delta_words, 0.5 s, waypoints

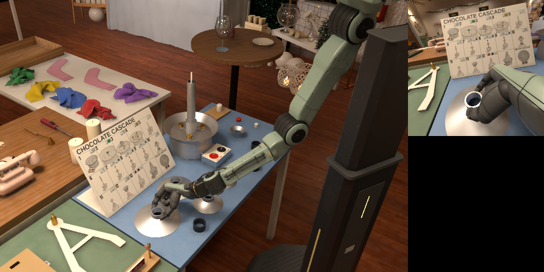R -148 1070 1050, -58 72 -39, -56 0 83, 26, tips 19 24 149, 20 85 150, 8 53 86, -13 48 76. Base. Camera 1113, 2 56 83, 100 -3 0

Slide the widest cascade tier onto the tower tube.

R right 8 up 37 away 24 tipaway 0 close 15t502527493i504473492m500500493r500501495 B500500500
